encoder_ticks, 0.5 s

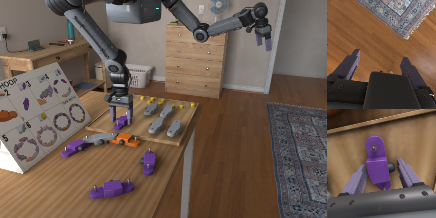R joints 56 90 -121 124 -29 -30 8, 149 -416 28, 0 0 -100, -99 -13 0, 68. L joints 39 17 -15 83 17 -108 21, 640 354 280, 21 28 -94, 57 -81 -11, 94. Torso joints 519. Base. Camera 762 -1337 561, -37 84 -40, 91 41 2
2681,3071,675,3455,1715,1703,2142,68,2494,2241,1883,2990,2243,814,2291,94,519,0,0,2048

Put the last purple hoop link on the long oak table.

2679,3068,674,3452,1718,1703,2137,28,2494,2240,1883,2990,2243,814,2291,94,519,0,0,2048
